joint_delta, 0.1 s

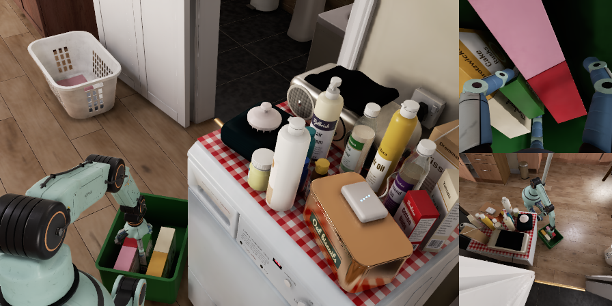R joints 4 100 47 2 19 -32, 449 -43 157, 0 -1 -100, 89 45 -1, 112, tips 0 -48 148, 76 44 142, -46 32 148. Torso joints 67. Camera -497 -405 1629, 72 2 -69, 10 -99 7

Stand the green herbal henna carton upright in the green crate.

R499501499499500502485t500511499i500500500m509488500
